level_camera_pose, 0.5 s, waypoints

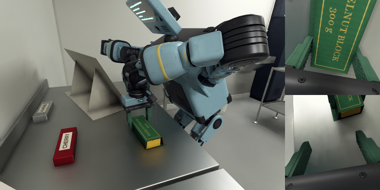R -10 269 681, 26 74 -62, -93 1 -37, 78. L -8 342 548, 6 100 3, -92 6 -39, 65. Base. Camera 371, 0 38 93, 100 -1 0
R497567420526574438407501463078 L498585387506600503408506461065 B500500500

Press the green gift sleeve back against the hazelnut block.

R498567420526574438408501462078 L498586387504600503408505461058
